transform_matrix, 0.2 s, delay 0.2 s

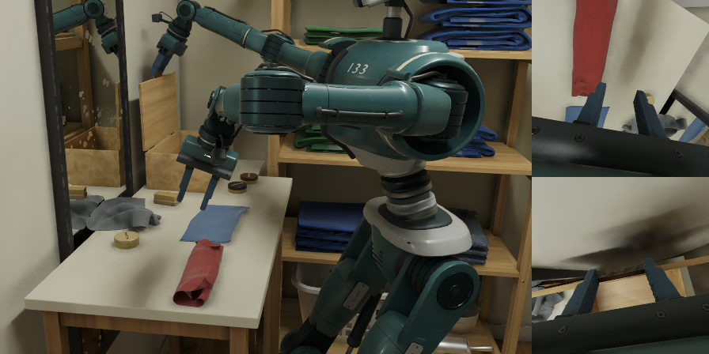R 464 -724 341, 47 -21 -86, -38 -93 2, 60. L 428 -10 162, 32 -12 -94, 91 -23 34, 38. Base. Camera 527 1046 542, -22 -93 -30, -97 22 2
right matrix: 0.798 -0.375 0.471 0.464 -0.314 -0.927 -0.206 -0.724 0.514 0.016 -0.857 0.341; gripper: 0.060
left matrix: 0.255 0.912 0.320 0.428 0.966 -0.230 -0.116 -0.010 -0.032 0.339 -0.940 0.162; gripper: 0.038
base: 0.000 0.000 0.000

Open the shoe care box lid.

right matrix: 0.798 -0.374 0.472 0.464 -0.314 -0.928 -0.202 -0.724 0.514 0.013 -0.858 0.341; gripper: 0.057
left matrix: 0.255 0.913 0.319 0.429 0.966 -0.230 -0.116 -0.010 -0.033 0.338 -0.941 0.161
